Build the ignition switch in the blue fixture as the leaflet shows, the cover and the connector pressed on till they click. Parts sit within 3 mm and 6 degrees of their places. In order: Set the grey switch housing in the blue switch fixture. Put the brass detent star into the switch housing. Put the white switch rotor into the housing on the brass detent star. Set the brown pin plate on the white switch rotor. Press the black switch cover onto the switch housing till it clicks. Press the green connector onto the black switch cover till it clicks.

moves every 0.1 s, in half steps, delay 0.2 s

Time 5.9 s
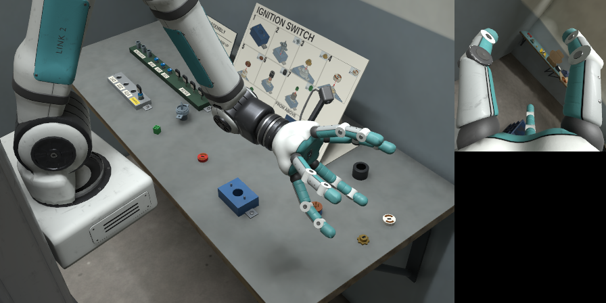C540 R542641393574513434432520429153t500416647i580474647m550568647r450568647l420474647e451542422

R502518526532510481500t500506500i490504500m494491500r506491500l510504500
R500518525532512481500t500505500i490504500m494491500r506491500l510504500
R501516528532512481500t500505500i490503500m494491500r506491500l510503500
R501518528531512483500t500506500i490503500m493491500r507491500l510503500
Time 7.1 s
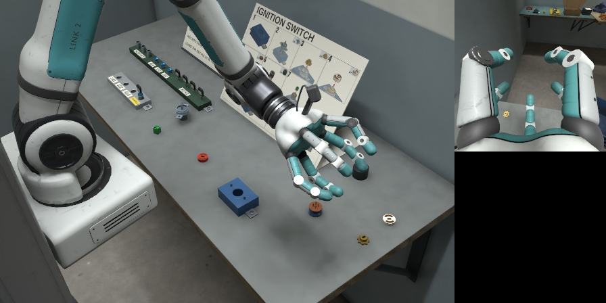C540 R542654412564533431441579483088t500445647i548484647m530541647r470541647l452484647e455546431

R492518537529516482500t500504499i494502499m496495499r504495499l506502499
R491520539529516484500t500509498i487504497m492489497r508489497l513504497
R490520541530516485500t500501500i500500499m500500499r500500499l500500499
R488520540530518485500i504499501m503503501r497504501l496499501
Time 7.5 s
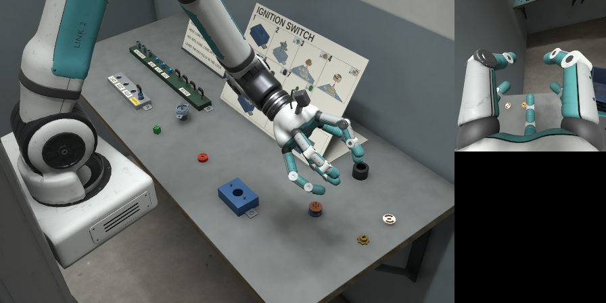C540 R540658420561541432451587509078t500452647i544486647m527537647r473537647l456486647e456547435

R487520540530518485500
R488520542530518485500m502503501r498503501
R485520544530520485500
R485520544529520484500
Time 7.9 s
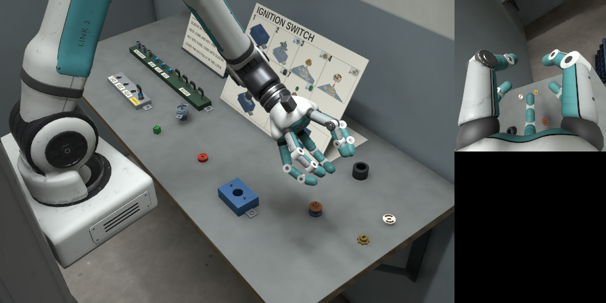C540 R538663428557548434463587531078t500452647i544486647m528538647r472538647l456486647e456548438

R483520543529520484500
R483520545530520487500
R482520547530522487500
R480520546528522486500
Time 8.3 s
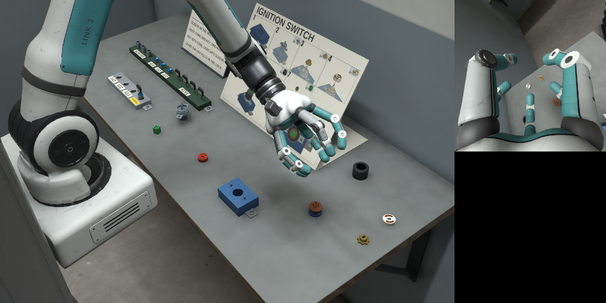C540 R534668440554556437481581556080t500452647i545486647m528539647r472539647l455486647e455549443

R480520548528522486500
R477520549529522489500
R476518551529524489500
R474516552527524488500
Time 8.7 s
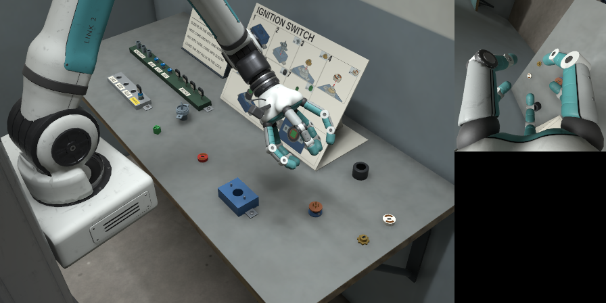C540 R530672449550563441498570572080t500452647i545486647m528539647r472539647l455486647e455550446

R474514552527524490500
R471512554527526490500
R471512556528526491500
R468512557528526491500
